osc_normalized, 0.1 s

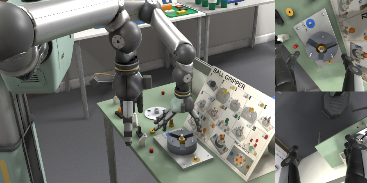R 361 -303 395, 0 0 -100, 0 100 0, 126, tips 0 -75 145, 23 74 147, 0 74 147, -23 74 147. L 522 104 107, -1 1 -100, 100 -3 -1, 118, tips 0 68 147, 23 -102 129, 0 -68 148, -23 -102 130. Base. Camera 440 -1092 897, -6 88 -46, 100 5 -4

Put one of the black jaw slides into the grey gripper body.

[0.000, 0.000, 0.000, 0.000, 0.000, 0.000, -1.00, 0.000, 0.000, 0.000, 0.000, 0.000, 0.000, 0.000, 0.000, 0.000, 0.000, 0.000, 0.000, 0.000, 0.000, 0.000, 0.000, 0.000, 0.000, -1.00, 0.000, 0.000, 0.000, 0.000, 0.000, 0.000, 0.000, 0.000, 0.000, 0.000, 0.000, 0.000, 0.000, 0.000, 0.000]
